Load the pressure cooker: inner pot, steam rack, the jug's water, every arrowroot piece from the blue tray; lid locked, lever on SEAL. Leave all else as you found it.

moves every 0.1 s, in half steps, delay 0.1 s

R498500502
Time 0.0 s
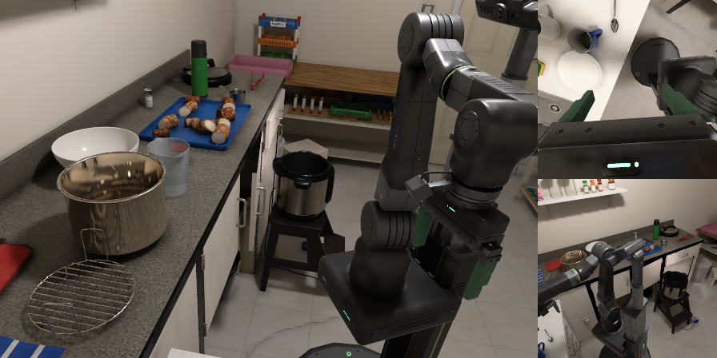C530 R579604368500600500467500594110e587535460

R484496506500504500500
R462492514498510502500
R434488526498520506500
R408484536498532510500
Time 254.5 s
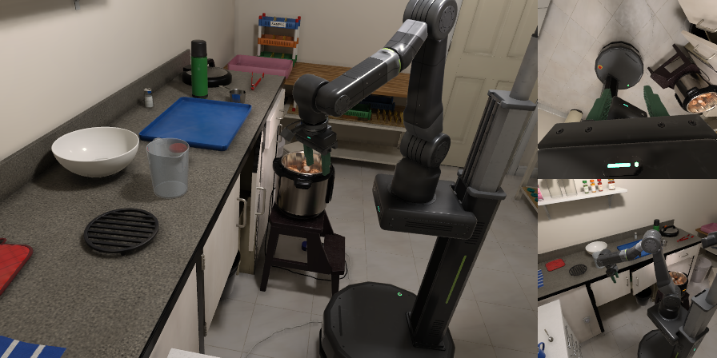C530 R553630495519597516438500578052e618531524

B452484500
B458486500
B464488500
B471491501
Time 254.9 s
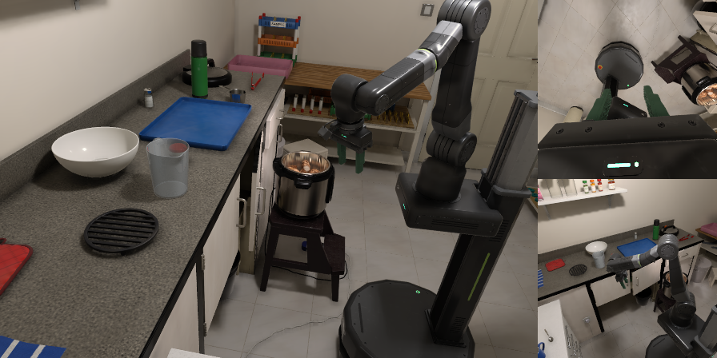C530 R574630500519597516438500578052e638531529

B480494501
B488496500
hold
B499496500
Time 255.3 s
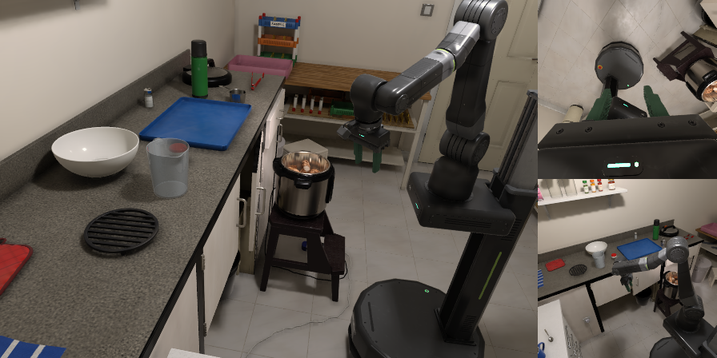C530 R583630501519597516437500578052e644531530

B498490500
B495483500
B493476500
B491469500
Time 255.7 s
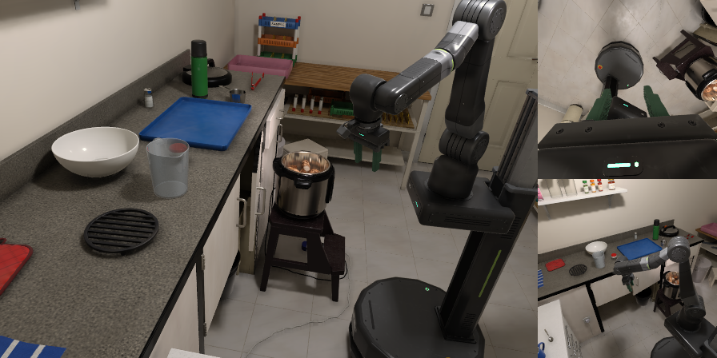C530 R584630506519597516437500578052e647531537

B490464500
B489459500
B487453500
B485448500
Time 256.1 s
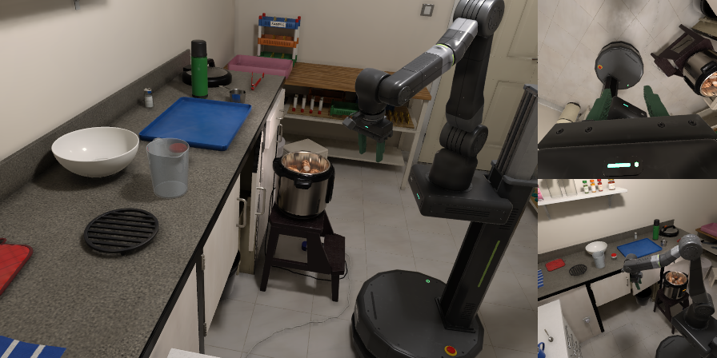C530 R590630523519597516437500578052e654531554

B484444499
B484441499
B483438500
B482435500
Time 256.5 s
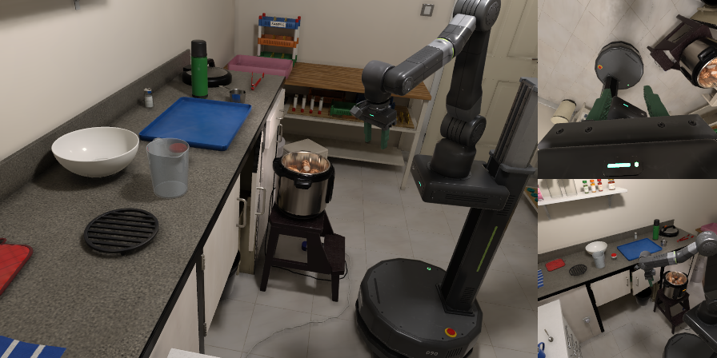C530 R600630548519597516438500578052e663531580

B482433500
B482432500
B481432500
B481432500
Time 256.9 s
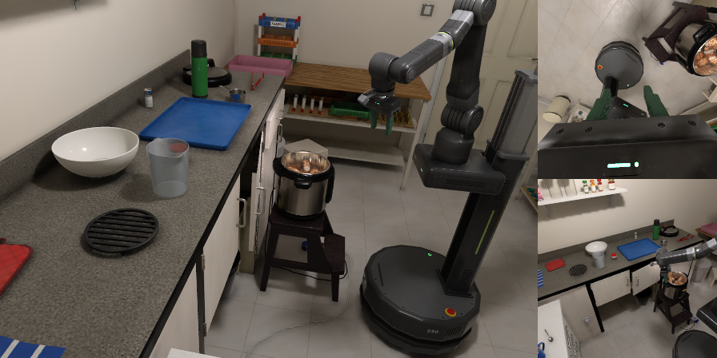C530 R611630576519597516438500578052e675531609

B481433500
B482435500
B483437500
B483439500
